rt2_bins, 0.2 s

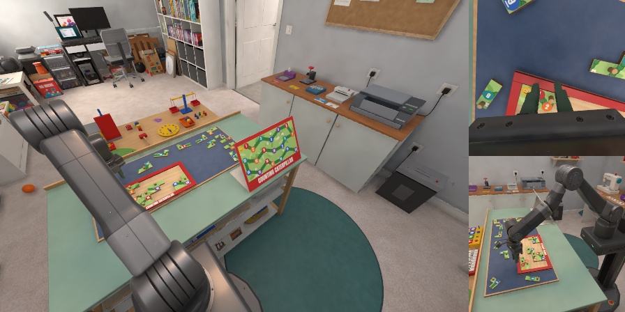R 703 55 837, 2 0 -100, 36 -93 0, 25. Base. Head -38 44. Camera -102 -50 1538, 57 -44 -69, -61 -79 0

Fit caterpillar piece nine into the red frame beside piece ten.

0 163 147 129 129 123 114 198 128 128 128 128 128
